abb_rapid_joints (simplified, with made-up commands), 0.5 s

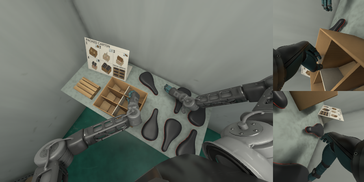R joints 18 85 -86 117 -40 -48 76, 323 -448 121, 31 -54 -78, 86 50 0, 96, tips 15 -26 115, 21 120 115, 4 120 117, -13 121 113. L joints 52 13 -101 102 -8 -71 35, 436 -103 210, 62 26 -74, -45 89 -7, 19, tips 14 -30 124, 22 -64 126, 4 -64 126, -10 -40 66. Torso joints 457. Base. Head -30 68. Camera 209 -29 896, 32 -19 -93, -50 -86 0
T_ROB_R: MoveAbsJ [17.7,84.7,-85.9,117.2,-40.4,-48.4,76.2], v10, fine, tool0;
T_ROB_R: g_MoveTo 96.0;
T_ROB_R: Set_thumb [15.3,-26.1,114.7];
T_ROB_R: Set_index [21.0,119.8,115.3];
T_ROB_R: Set_middle [3.9,120.1,116.8];
T_ROB_R: Set_ring [-12.5,120.8,112.9];
T_ROB_L: MoveAbsJ [52.5,12.8,-100.9,102.3,-8.0,-71.1,34.8], v10, fine, tool0;
T_ROB_L: g_MoveTo 18.6;
T_ROB_L: Set_thumb [13.9,-30.1,124.4];
T_ROB_L: Set_index [22.0,-63.7,125.8];
T_ROB_L: Set_middle [4.1,-63.6,125.6];
T_ROB_L: Set_ring [-9.9,-40.4,65.9];
Set_torso [457.3];
Set_base [0.0,0.0,0.0];
Set_head [-30.3,67.9];

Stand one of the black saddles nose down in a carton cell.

T_ROB_R: MoveAbsJ [17.6,84.7,-86.0,117.1,-40.8,-48.3,76.4], v10, fine, tool0;
T_ROB_R: Set_thumb [15.5,-26.7,114.9];
T_ROB_R: Set_index [21.0,119.8,115.9];
T_ROB_R: Set_middle [3.9,120.5,116.7];
T_ROB_R: Set_ring [-12.6,120.8,112.5];
T_ROB_L: MoveAbsJ [58.8,17.3,-94.2,104.6,5.6,-67.5,29.2], v150, fine, tool0;
T_ROB_L: g_MoveTo 18.7;
T_ROB_L: Set_thumb [14.1,-29.7,124.4];
T_ROB_L: Set_index [23.6,-63.8,125.7];
T_ROB_L: Set_middle [6.1,-63.5,125.7];
T_ROB_L: Set_ring [-9.9,-40.4,65.1];
Set_head [-30.4,67.9];
